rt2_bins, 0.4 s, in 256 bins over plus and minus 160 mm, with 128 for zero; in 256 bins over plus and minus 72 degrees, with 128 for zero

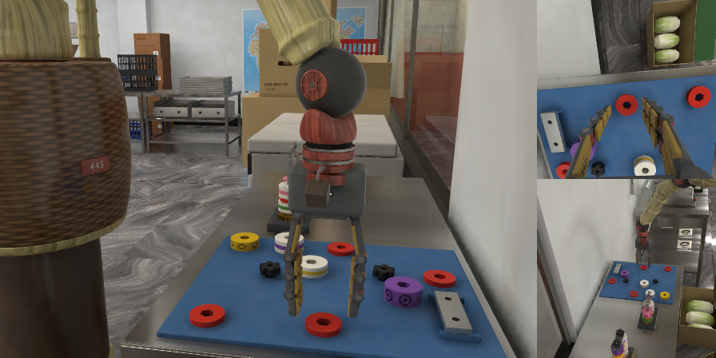R 693 -40 52, 0 0 -100, -94 -33 0, 62. Base. Camera 935 -570 361, -51 82 -25, 85 53 0

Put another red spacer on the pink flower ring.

0 128 128 118 128 128 128 135 128 128 128
